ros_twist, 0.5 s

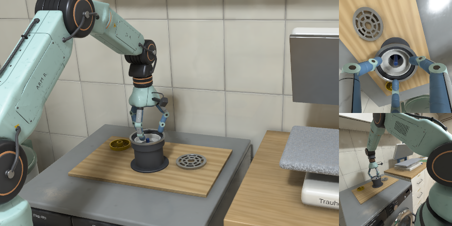R 595 -25 128, -1 0 -100, -59 81 1, 68, tips 0 -42 146, 37 21 146, -36 21 146. Base. Camera -528 -621 681, 85 39 -37, 39 -92 -7

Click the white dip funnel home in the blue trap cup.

twist: {linear: {x: 0.000, y: 0.000, z: -0.022}, angular: {x: 0.00, y: 0.02, z: 0.00}}
gripper: {position: 0.030}
thumb: {thumb_x: 0.000, thumb_y: 0.037, thumb_z: 0.000}
index: {index_x: -0.031, index_y: -0.016, index_z: 0.000}
middle: {middle_x: 0.030, middle_y: -0.018, middle_z: 0.000}
cmd_vel: {linear: {x: 0.000, y: 0.000}, angular: {z: 0.000}}
